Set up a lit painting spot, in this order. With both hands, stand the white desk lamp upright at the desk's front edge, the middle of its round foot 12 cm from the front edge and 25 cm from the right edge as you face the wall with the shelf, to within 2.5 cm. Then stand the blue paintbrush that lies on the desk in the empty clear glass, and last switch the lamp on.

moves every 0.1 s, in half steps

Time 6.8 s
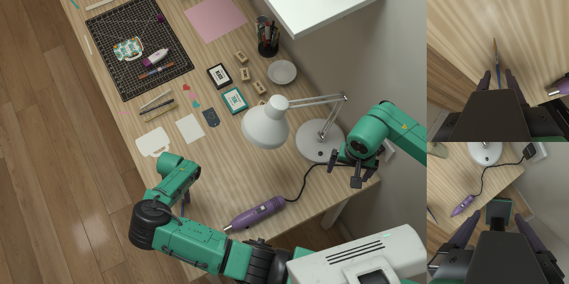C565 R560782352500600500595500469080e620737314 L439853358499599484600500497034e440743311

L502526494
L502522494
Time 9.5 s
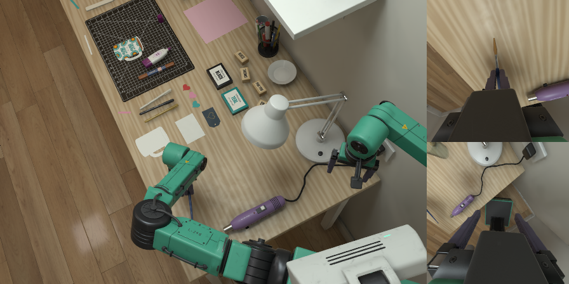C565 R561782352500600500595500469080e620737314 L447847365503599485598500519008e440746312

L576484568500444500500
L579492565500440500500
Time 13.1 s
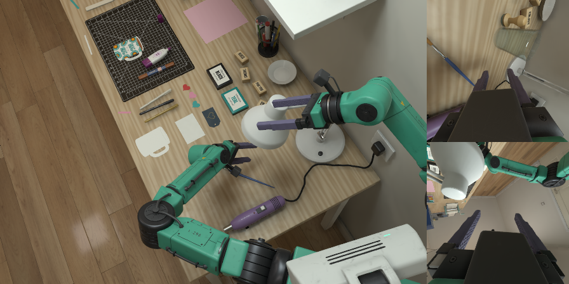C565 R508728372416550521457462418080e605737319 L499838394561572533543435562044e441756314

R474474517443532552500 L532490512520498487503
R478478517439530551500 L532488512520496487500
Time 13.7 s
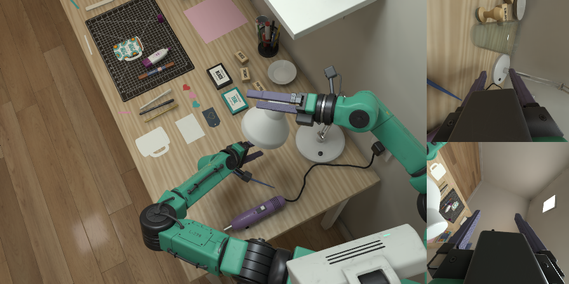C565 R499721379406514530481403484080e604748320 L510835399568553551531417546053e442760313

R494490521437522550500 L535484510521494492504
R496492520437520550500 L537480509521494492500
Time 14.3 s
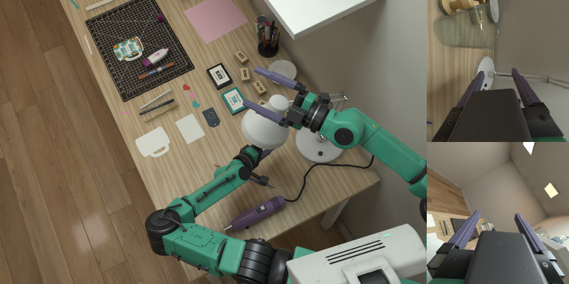C565 R499721388414491551537421549080e607749320 L521829403567532567520405525064e444769313

R513508520439524551500e516400488 L539460508531488493505e516548488
R522512525441528551500e503396482 L538456505536486492500e522556483
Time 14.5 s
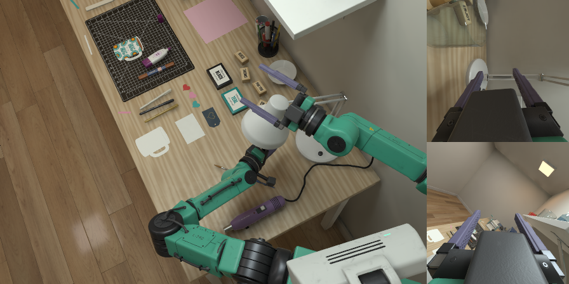C565 R499721390419489557550436558080e609739318 L525826404566524572517403517069e445773311

R531520530441532551500e490418485 L540446506542484494506e528562483
R537526530441536549500 L540434506550482494500e537572480
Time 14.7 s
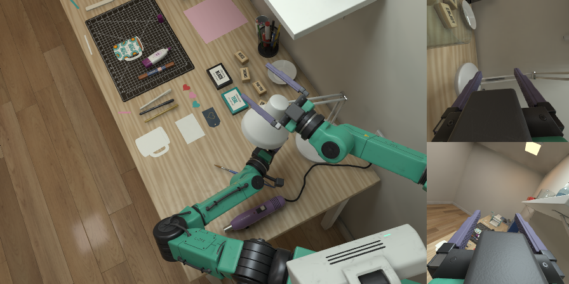C565 R502724393430488570570468564080e609730317 L530819405561509579513401501075e448779310

R541532529442538547500 L538424507558478494500e550578479
R543538525450538541500 L535416502570474498500e564576488
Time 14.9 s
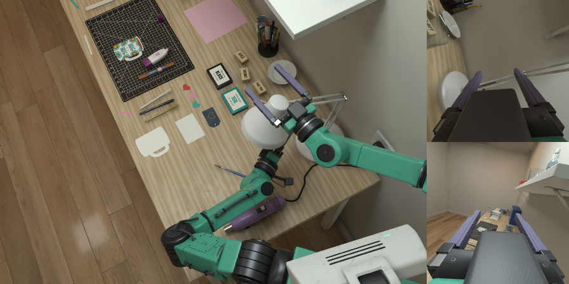C565 R507727397442493581582494558080e607726315 L533812407554491583512403481075e453787308

R542538519459538534500 L530412498577472502500
R536536513465534525500 L525416493580474505500
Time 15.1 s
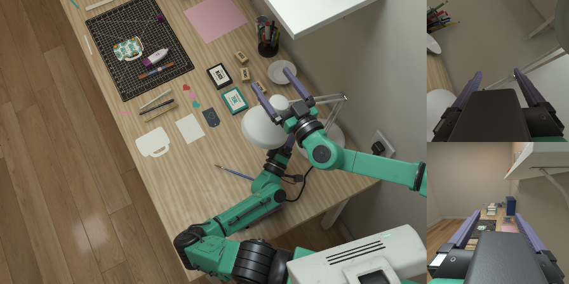C565 R512731399454500589588513545080e605725315 L536802407546468583516411457075e460794307

R529530507473528519500 L522422488581476508500
R522524502480522513500 L519432485580480513500
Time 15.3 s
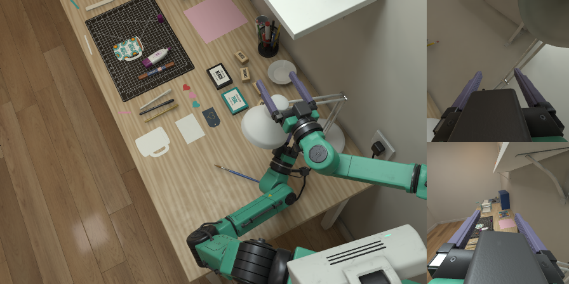C565 R514734401462505592591522536080e604725316 L538796406541451577522423440075e468799310

R517520499485518510500 L519442487576482517500
R511514497489514507500 L517454486570484517500
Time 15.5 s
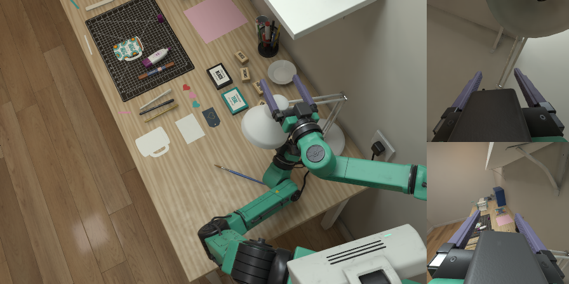C565 R517737401470510595592529526080e603725316 L540788405539429559532450419075e475800316

R509510497492510506500 L514464488564486517500
R506506495495506503500 L510474488553488518500
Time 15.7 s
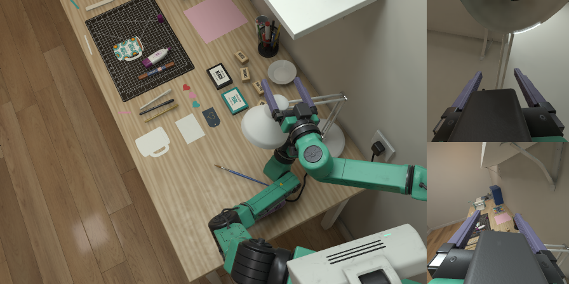C565 R518739401473513596592532521080e602725316 L542785404541420543539473412075e482800321

R504504495498504501500 L509480490542492514500
R502500494499504502500 L507486492530494511500
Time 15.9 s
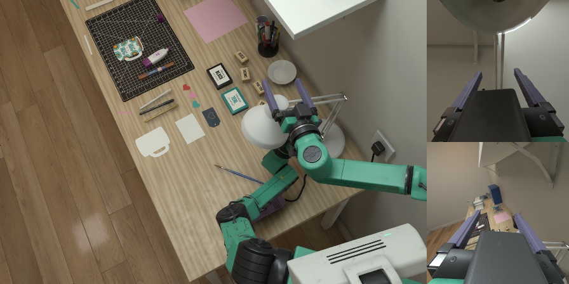C565 R518739401474514596592533520080e602725316 L542783403544417534543486411075e487798325

R500500494499502502500 L504490495522496509500
R501498496
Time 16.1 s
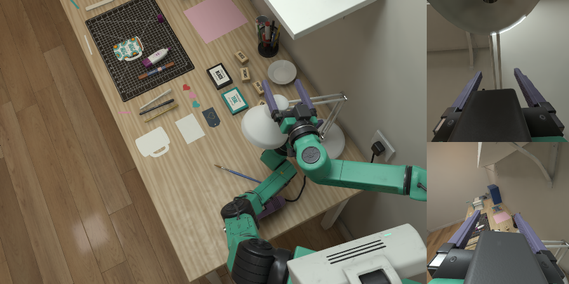C565 R518740401476514596592534519080e601725316 L543782403547415525545499411075e490797328

L501496496
hold
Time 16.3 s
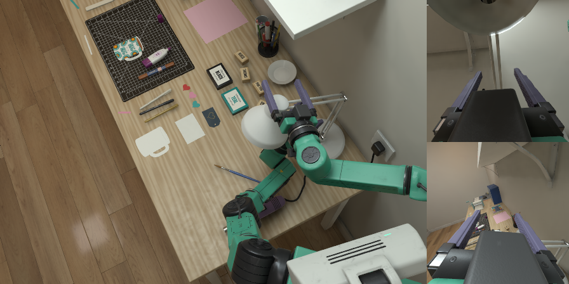C565 R518740401475514596592534519080e601725316 L543782403547415524545500411075e490796328

hold
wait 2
R502496494
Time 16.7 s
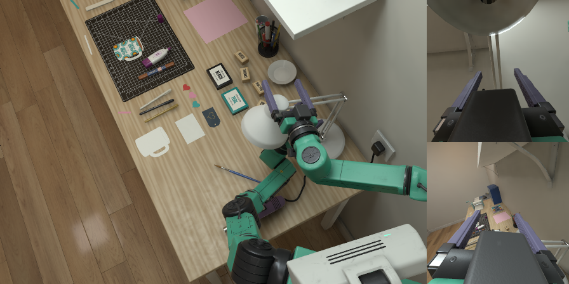C565 R518740401475514596592534519080e601725316 L543782403547415524545500411075e490796328

Re499492496
R504496495
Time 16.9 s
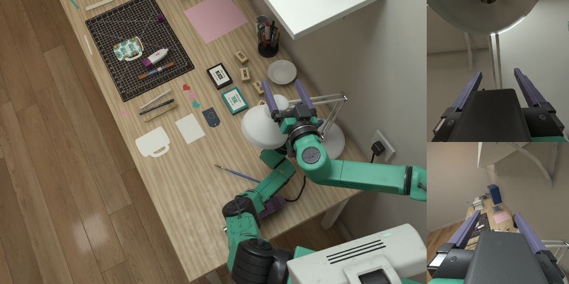C565 R518740401475514596592534519080e601725316 L543782403547415524545500411075e490797328

hold
hold
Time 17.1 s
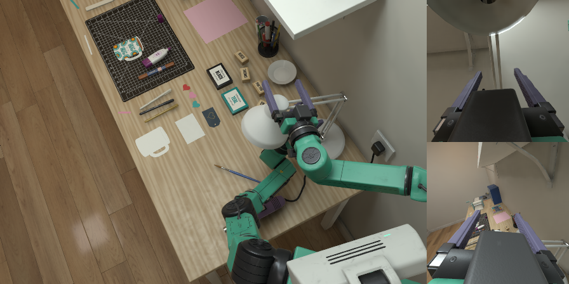C565 R518739400475514596592534519080e601724316 L543782403547415524545500411075e490797328

hold
R499506496 L510482503
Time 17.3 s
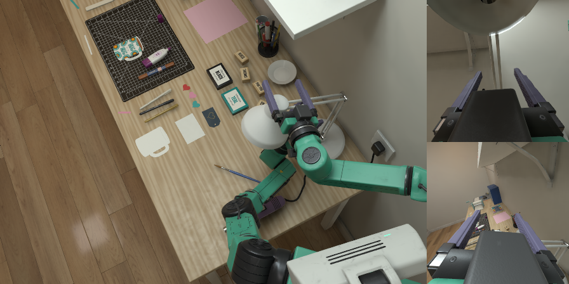C565 R518740400475514596592534519080e601724316 L543782403547415524545500411075e490797328

R497514491 L520464510
R495520488 L527450514502498501500
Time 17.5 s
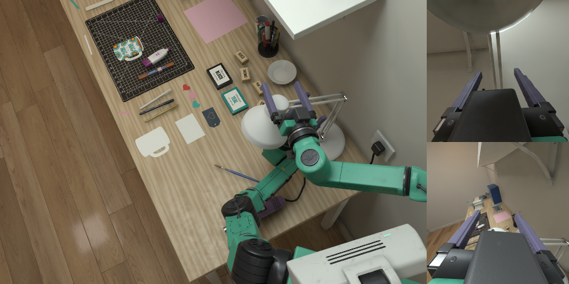C565 R518742400476514596592534519080e601725316 L546777405547415524545500411075e490796329

R495522488 L533442516502498501494
R494524486498500499500 L537436515499500502500e499482516
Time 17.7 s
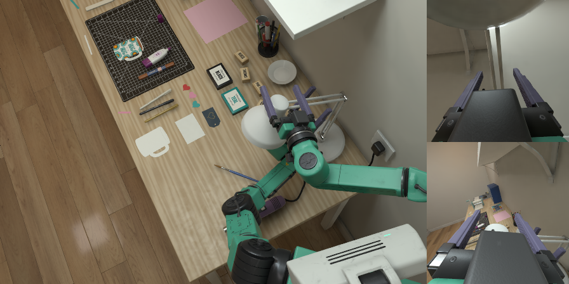C565 R517744399476514596592534519080e601726317 L549771407547415523546501411069e490795330

R494522486 L537432515499500502492e501482517
R496520486 L533438514e506486516
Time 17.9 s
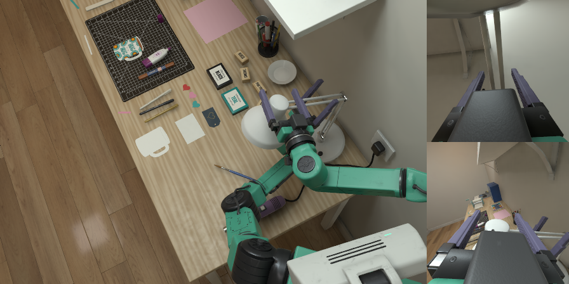C565 R516746398476515596592534518080e600727317 L552766408548415524546501411062e490793332

R496518486 L530446511500500500496
R497514489 L526456510
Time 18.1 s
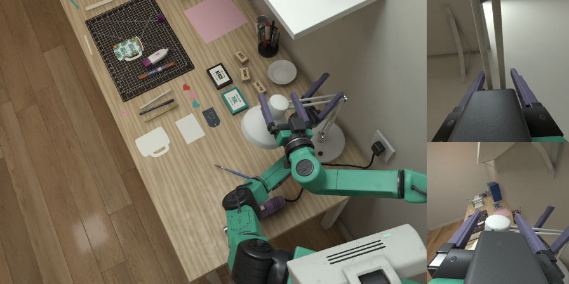C565 R516749396476515596592534518080e600728317 L556759410547415523546501411058e491792333

R498512491 L521462506
R498508491 L518470503
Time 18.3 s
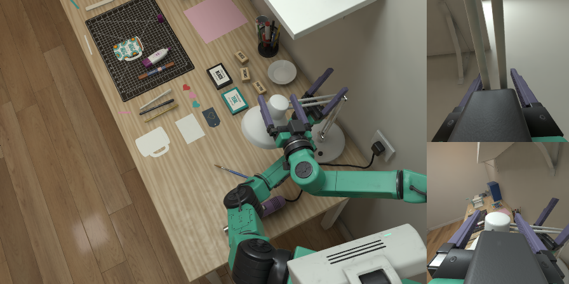C565 R515750396476515596592534518080e600729318 L558756411547415524546501411058e492791334

R500506494 L512478502
L506488500
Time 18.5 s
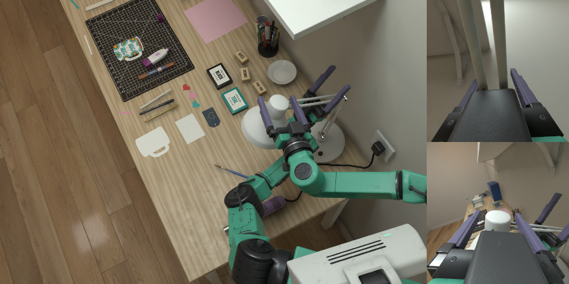C565 R515751396476515596592534518080e600729318 L559753412547415524546501411058e492791335

R501500496 L503494497500500500497
R501498496
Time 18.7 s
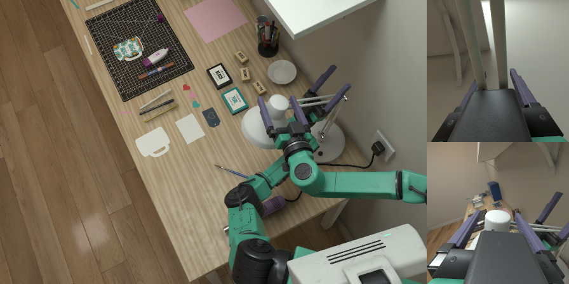C565 R515751396476515596592534518080e599729318 L559753412547415524546501411055e492791335

R501498496500500500471 L501498496500500500460
L501498496500500500460
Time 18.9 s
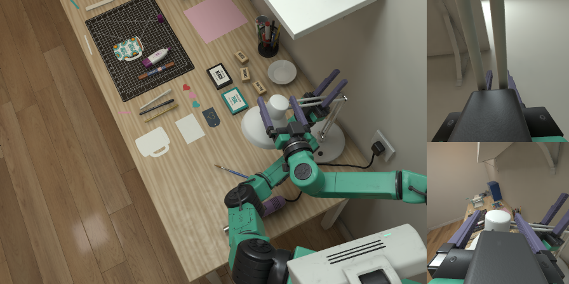C565 R515751396476515596592533518080e599729318 L559753412547415524546501411017e492791335

L501498496500500500475
hold
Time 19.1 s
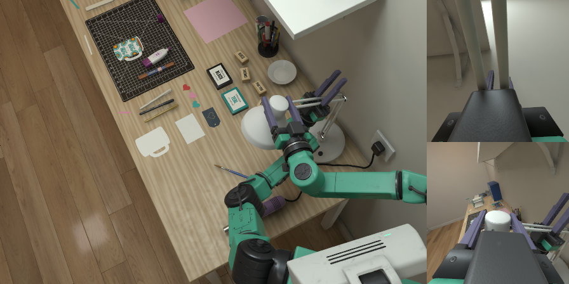C565 R515751395475515596592534518056e599729318 L559753412547415524546501411017e492791335

R502498499500500500492
hold
hold
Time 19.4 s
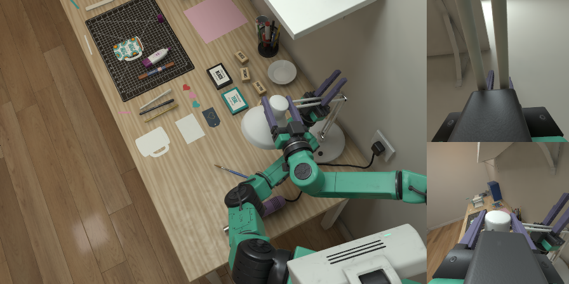C565 R515751396476515596592534518056e599729318 L559753412547415524546501411017e492791335

hold
R503482497 L501482496
R503464497e500480494 L501464496
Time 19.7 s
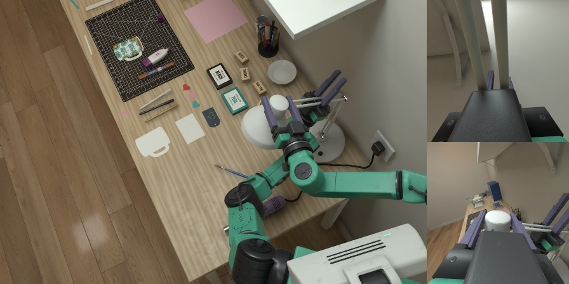C565 R515751396476515596592534518056e600729318 L559753412547415524546501411017e492791335

R502438494e499468489 L500436494
R500420487e497468489 L502416488
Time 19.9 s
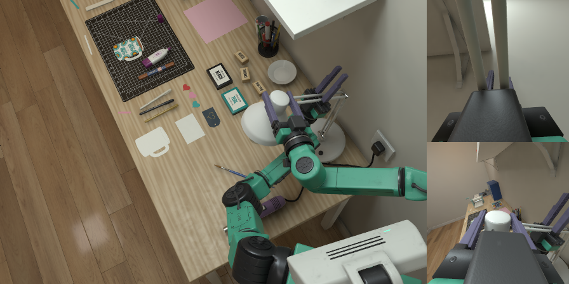C565 R515746397475517595592534518056e600725317 L559748413547416525546499411017e490790335

R499408483e500468487 L502396486
R499402483506498500500e501466484 L502390488502498501500
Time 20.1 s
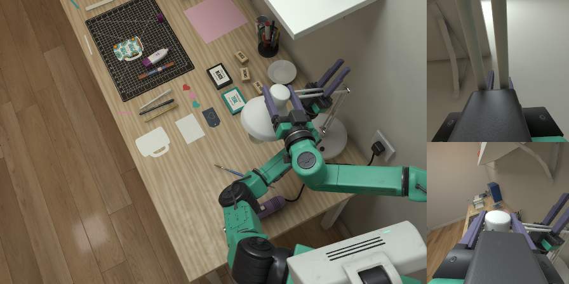C565 R515739396476517596592534517056e600722315 L559741413547416525546499411017e488789336

R492402472504492501500e508466481 L491392487504492501500
R483406459503484503500e516470480 L476398482504484501500
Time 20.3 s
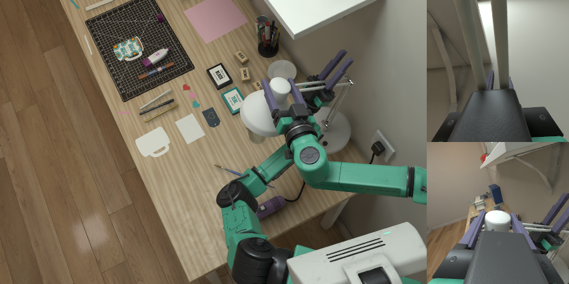C565 R514727394474516595593532520056e600717313 L559728412546415526548499412017e487788336

R470416439503474505500e525476480 L455410476504476501500
R460432423503466503500e530482482 L436424469502468499500
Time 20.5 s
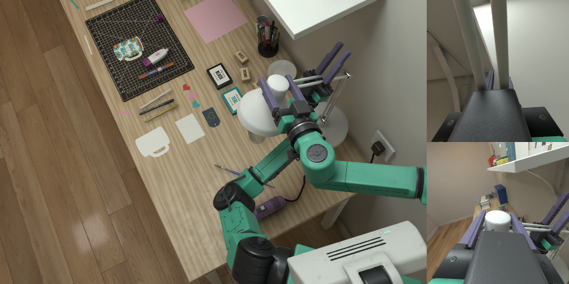C565 R512718389466516592590533528056e603714310 L554720411545416530556500417017e485790334

R453448421503462503500e526492489 L422442468502464499500
R447464426501462502500e518500497 L412458472502464499500
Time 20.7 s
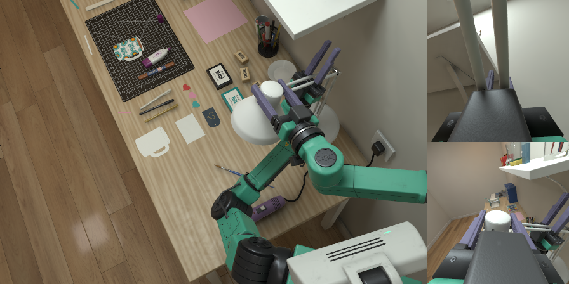C565 R506713381453516587586533540056e605712308 L546714408540416535566501425017e483794329

R442480437501462502500e507508504 L404474480501464498500
R437492446502464501500e497512510 L400484485501466498500
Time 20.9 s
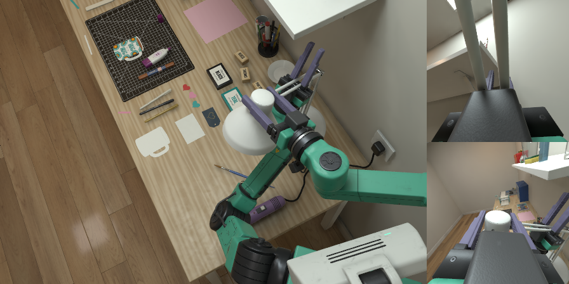C565 R500710374442515580579534551056e606712308 L535712406536416540576501435017e482797324

R435498451502468501500e486514512 L400488487501468496500
R434498455502470501500e480512513 L400486487501470496500
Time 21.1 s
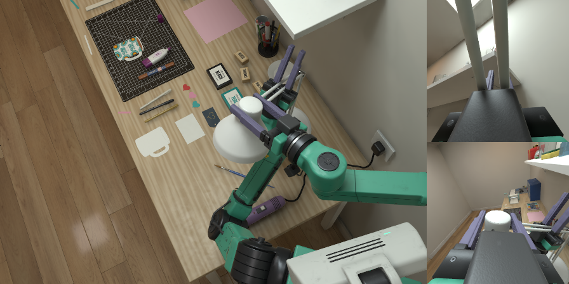C565 R495710371434515574574534558056e605713309 L527713406533416543581501441017e480800319

R434496455502470501500e474508511 L400486485501470496500
R436496456502470501500e470508510 L399486480501472496500
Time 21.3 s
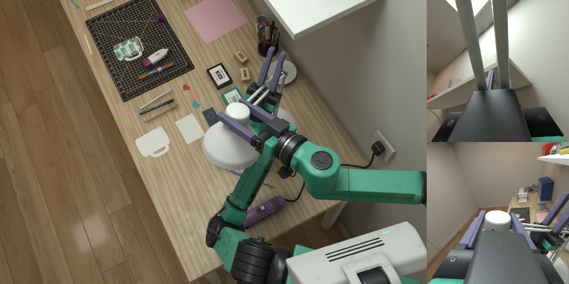C565 R486710366425515565565534568056e602714310 L513712405527415546588502452017e478801316

R438496455502470501500e468508509 L400486479501472496500
R441498453502470501500e468508509 L401488475501472496500
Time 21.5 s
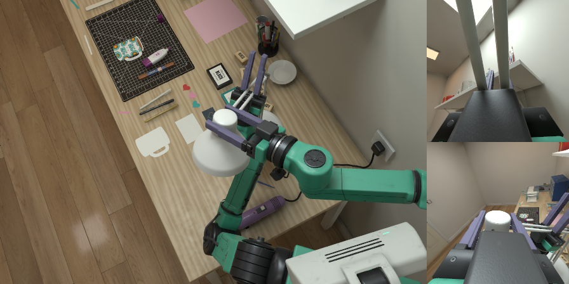C565 R479710362419515556557534574056e599714311 L502712403522415548592502461017e476803312

R445502448502470501500e471508508 L403492469501470498500
R448508443502470501500e473508507 L405498463501470496500
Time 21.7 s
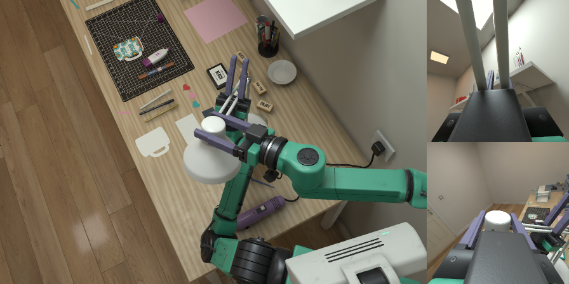C565 R472711357413514547549534580056e596716312 L491713401517415550596502471017e474803307

R456516439502468501500e477512508 L409506456501470496500
R461522436500466500500e481516509 L414514452501468496500
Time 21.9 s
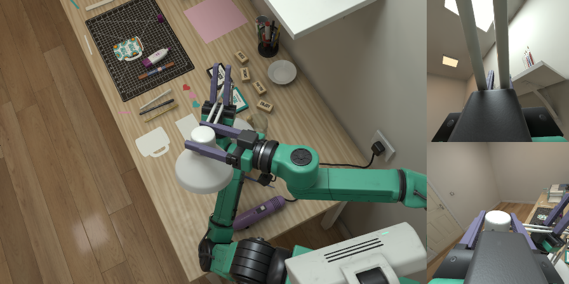C565 R468712353409514539542534584056e594717313 L483714398513415551598502479017e473804302

R467530434500466500500e485518510 L420520447502468494500
R472536431502464501500e485516510 L423524442502468494500
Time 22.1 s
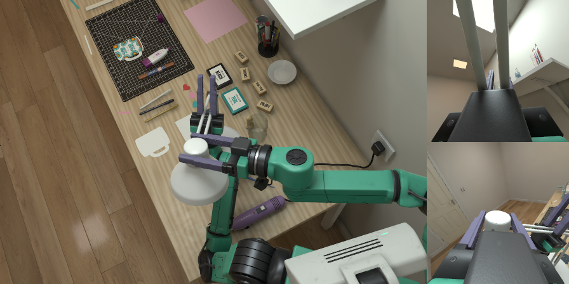C565 R462716345404514525528535589056e592719314 L472718392506415553600502493017e474806295

R479542429501464502500e486520511 L429532437504468495500
R483544430499462502500e487520509 L434536434501468496500
